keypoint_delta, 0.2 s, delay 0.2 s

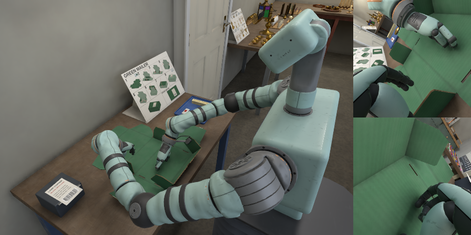R -65 803 738, -12 99 6, -53 -1 -85, 31, tips 13 9 91, 13 69 91, 5 37 62. L -216 719 702, -18 98 11, -53 0 -85, 74, tips 13 4 105, 17 -82 106, 4 -83 105. Base. Camera 804, 0 58 81, 100 0 0

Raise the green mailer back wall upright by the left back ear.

R500509501499499498504499506t499500500i500497501m500500500 L498521500509499514493499487t500491500i500507500m500508500 B500500500
